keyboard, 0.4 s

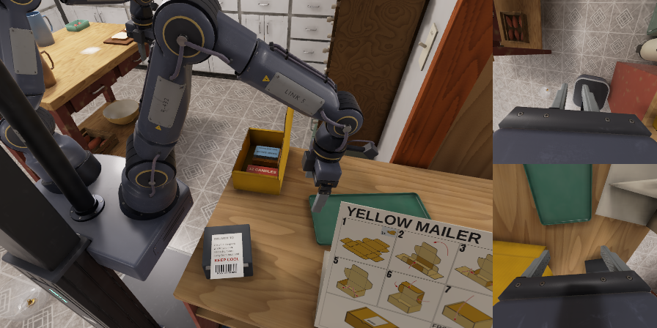R 137 543 455, -12 99 0, -1 0 -100, 100. L -371 423 990, -18 98 11, 93 21 -30, 28. Base. Camera 710, -4 70 71, 100 5 0

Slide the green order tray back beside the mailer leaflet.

R> a2 f76 w11
